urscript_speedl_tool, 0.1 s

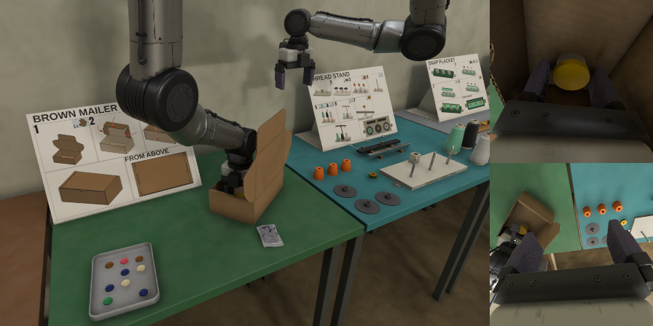R 154 242 974, 0 100 0, 89 0 46, 94. L -13 504 732, 0 100 0, 91 0 -41, 58. Base. Camera 541, 0 48 88, 100 0 0

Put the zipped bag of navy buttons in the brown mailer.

speedl(in_tool([0.000, 0.000, 0.000, 0.00, 0.00, 0.00]), a=5) # right
rq_move(0) # right
speedl(in_tool([-0.004, -0.003, -0.100, 0.00, 0.00, 0.00]), a=5) # left
rq_move(96) # left
set_base([0.000, 0.000, 0.00])
